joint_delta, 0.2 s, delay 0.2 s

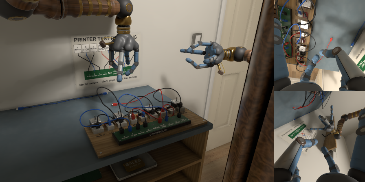R joints 99 47 -97 96 136 -70 -90, 582 -325 253, 33 94 0, 0 0 100, 24, tips 0 -22 179, 146 0 157, 0 22 179, -143 0 160. L joints 29 76 -93 103 75 -90 -48, 630 23 190, 0 0 -100, 54 84 0, 7, tips 0 14 176, 144 0 159, 0 -12 175, -144 0 159. Torso joints 484. Base. Camera -176 386 451, 82 -44 -37, -47 -88 1

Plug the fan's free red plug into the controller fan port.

R500500500499500499500501t500499499i500500500m500500500r496500496 L492484434412480584063493t500501500i501500499m500500501r499500499 B500500500
